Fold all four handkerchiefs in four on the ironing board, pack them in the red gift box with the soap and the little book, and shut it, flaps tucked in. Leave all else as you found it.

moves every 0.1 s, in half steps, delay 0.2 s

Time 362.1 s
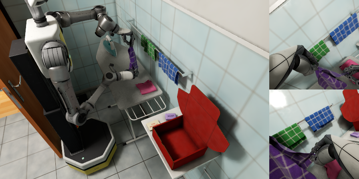C544 R488704515537541584593484467000t518548632i526561635m506559634r489555631e402711410 L481662538517598505405518476000t519449632i526439636m506444633r489445631e417628613

R497478493475476492500t501514494 L483504519500514502500t501487494
R497478495475478492500t501514494 L484504517500516500500t501487494
R497476495475478492500t501514494 L484504517500516500500t501487494
R497474497474476490500t501514494 L483504519500514500500t501487494
R497474497474476490500t501514494 L483506519500514500500t501487494
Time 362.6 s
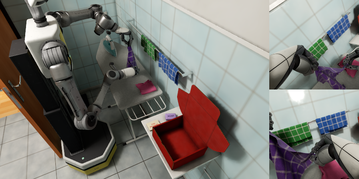C544 R488700513525555579595472490000t518548632i526561635m506559634r489555631e422702396 L477664542517599502402517488000t519449632i526439636m506444633r489445631e408629621

R495476497475476492500t501514494e586438467 L483506519498516500500t501487494
R492476498475476492500t501514494e586434473 L483506519498516500500t501487494
R494474501473478492500t501514494e583432480 L483506519500516500500t501487494
R494472501473478492500t501514494 L481508518500516500500t501487494
R491472502475476492500t501514494 L482510516500518500500t501487494
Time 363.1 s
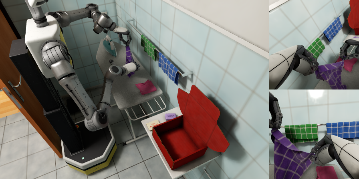C544 R486694513514573567591464520000t518548632i526561635m506559634r489555631e443686388 L473666547517599500402517503000t519449632i526439636m506444633r489445631e398629628

R489472504475476492500t501514494 L482510516500518500500t501487494
R491472504473476492500t501514494 L480512516500516500500t501487494
R489472504473476492500t501514494 L479512518498516500500t501487494
R489470504476476490500t501514494 L481512518498516500500t501487494
R488470506476478490500t501514494 L482512516500518500500t501487494
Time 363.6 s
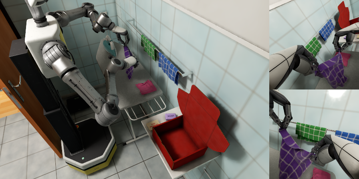C544 R485688513508585552582465545000t518548632i526561635m506559634r489555631e460668388 L469668551517599498403517517000t519449632i526439636m506444633r489445631e387629633

R486470505473478492500t501514494 L480514516500518500500t501487494
R486470505473476492500t501514494e557418521 L478516515500516502500t501487494
R486468507475476492500t501514494 L478516515500516502500t501487494
R486470507475478492500t501514494 L480516514500516500500t501487494
R486472507477480493500t501514494 L483514512498514500500t501487494
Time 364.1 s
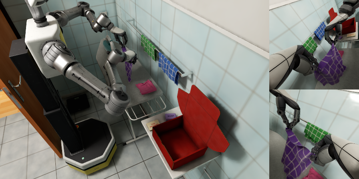C544 R481681514507595531566472570000t518548632i526561635m506559634r489555631e474650392 L464673556516599495407516534000t519449632i526439636m506444633r489445631e377627637

R488476507481484494500t501514494 L483510510498512500500t501487494
R488480506484486496500t501514494 L486508507500510500500t501487494
R491484504488490497500t501514494 L488508506500508500500t501487494e489488504
R494488501492494498500t501514494 L493504503t501487494
R496492501496496499500t501514494 L496502501500502500500t501487494
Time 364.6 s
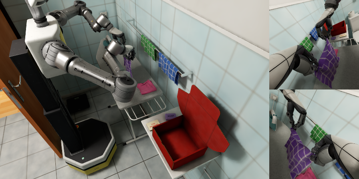C544 R479676515509598517554481582000t518548632i526561635m506559634r489555631e481638399 L461676558515599493411517543000t519449632i526439636m506444633r489445631e371625639

Rt501514494 Lt501487494
Rt501514494 Lt501487494
Rt501514494 Lt501487494
Rt501514494 Lt501487494
Rt501514494 Lt501487494
